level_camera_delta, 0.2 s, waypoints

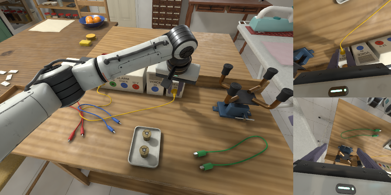R 422 277 187, -1 94 34, -100 0 -3, 128. L 112 401 409, 11 94 31, -94 0 34, 25. Base. Head 10 47. Camera 487, 0 73 68, 100 0 0

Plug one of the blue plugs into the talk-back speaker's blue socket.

R500500500500500500500 L467491485499532501500
